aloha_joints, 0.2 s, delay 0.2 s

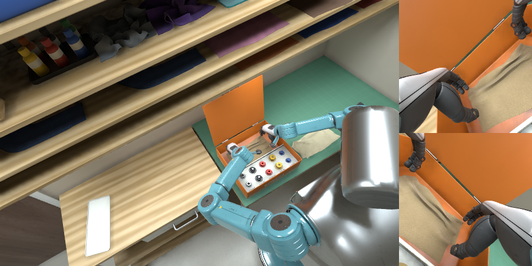R joints 55 28 -81 96 19 -71 75, 500 -94 69, 0 0 -100, 100 1 0, 64, tips 15 8 124, 21 86 126, 4 87 125. L joints 55 30 -79 96 19 -69 73, 509 115 69, 0 0 -100, -100 1 0, 50, tips 15 -14 124, 21 -79 126, 4 -79 125. Torso joints 367. Base. Camera 26 399 1178, 54 -15 -83, -48 -86 -16
[0.958, 0.526, -1.387, 1.669, 0.339, -1.205, 1.270, 0.52, 0.015, -0.014, 0.124, 0.021, -0.079, 0.126, 0.004, -0.079, 0.125, 0.963, 0.483, -1.409, 1.675, 0.327, -1.243, 1.303, 0.67, 0.015, 0.008, 0.124, 0.021, 0.086, 0.126, 0.004, 0.087, 0.125, 0.367, 0.000, 0.000, 0.000]

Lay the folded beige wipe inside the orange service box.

[0.957, 0.525, -1.387, 1.668, 0.338, -1.205, 1.270, 0.52, 0.015, -0.014, 0.124, 0.021, -0.079, 0.126, 0.004, -0.079, 0.125, 0.964, 0.463, -1.405, 1.623, 0.346, -1.219, 1.283, 0.40, 0.015, 0.020, 0.124, 0.021, 0.075, 0.126, 0.004, 0.075, 0.125, 0.367, 0.000, 0.000, 0.000]
